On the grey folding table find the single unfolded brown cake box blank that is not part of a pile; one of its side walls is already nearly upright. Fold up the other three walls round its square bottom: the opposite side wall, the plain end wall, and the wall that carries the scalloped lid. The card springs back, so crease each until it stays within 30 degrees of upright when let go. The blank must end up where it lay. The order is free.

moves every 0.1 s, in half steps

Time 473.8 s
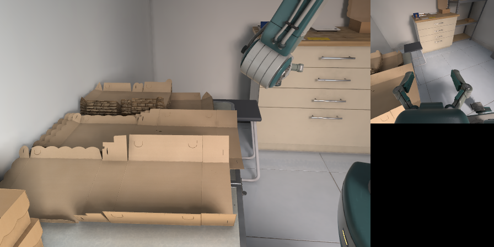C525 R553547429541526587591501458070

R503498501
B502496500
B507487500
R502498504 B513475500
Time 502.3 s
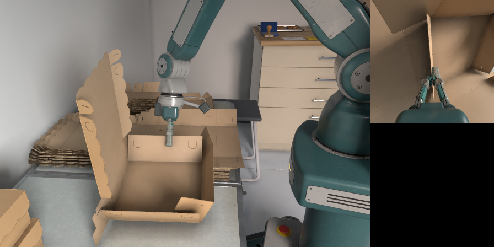C525 R486600437492596473494472404000

R500494485536500497500
R500494485536500497500
R501496484534500498500
R501498484534500498500
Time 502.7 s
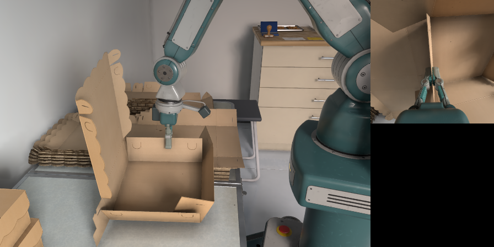C525 R486599433494600500493499400000

R500500487534500498500
R500500487534500498500
R500500487534500498500
R502500490526500499500
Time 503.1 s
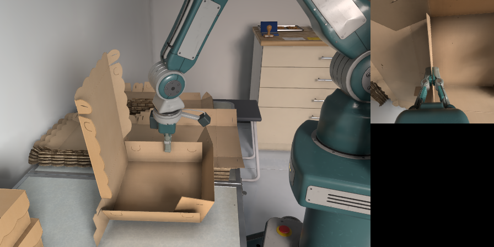C525 R485600430496597525494525403000

R502500495517500499500
hold
R503498501503500501500
hold
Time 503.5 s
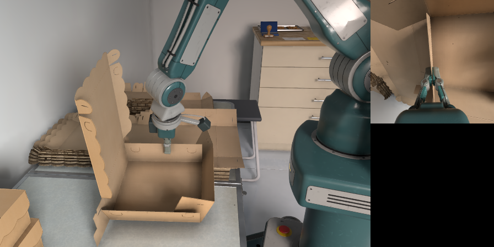C525 R485600429496594533493533406000

hold
R501496502
hold
R501498502500500500540
R503498501500500500540
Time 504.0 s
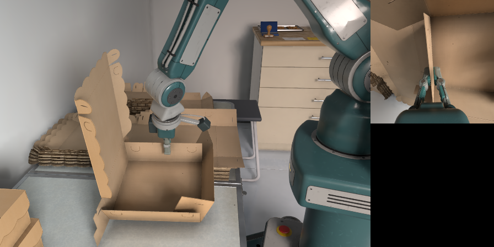C525 R485600429497594533494533406012

R503498501500500500540
R503496501500500500540
hold
hold
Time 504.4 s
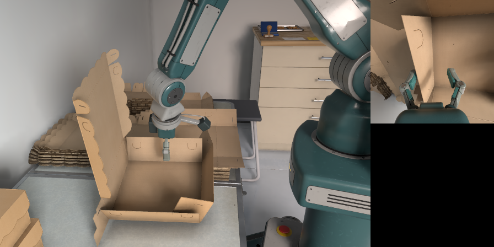C525 R485600429497594533494533406060

hold
hold
R502492499
R502484495
R505466491
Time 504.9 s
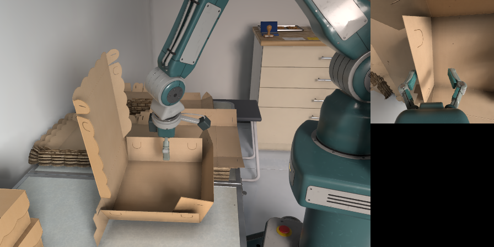C525 R485599428497594533494533406060

R509444487
R519428485
R534416487
R543414493
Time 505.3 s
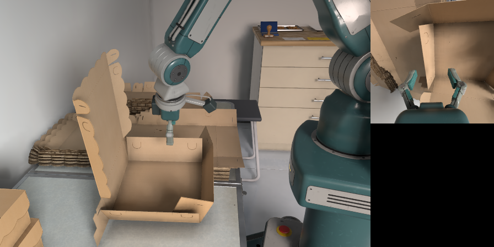C525 R490584425497594533494533406060

R547418496
R539436500500500500500
R529456500
R516476501
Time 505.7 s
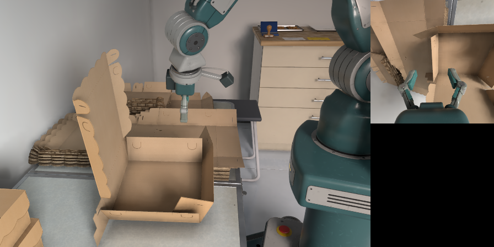C525 R498570424496594533494533406060

R507490501
hold
hold
hold
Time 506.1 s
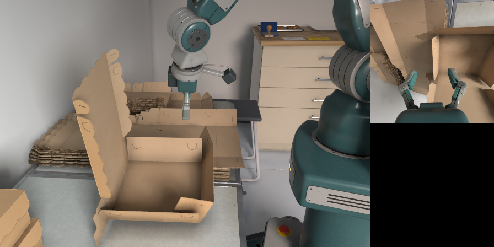C525 R498569424497594533494533406060

hold
hold
hold
hold
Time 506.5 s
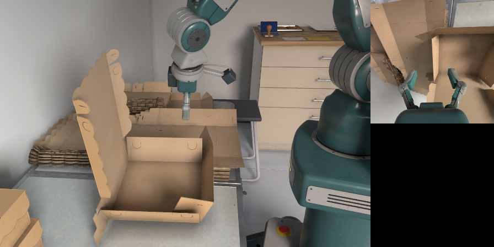C525 R498570424497594533494533406060

done
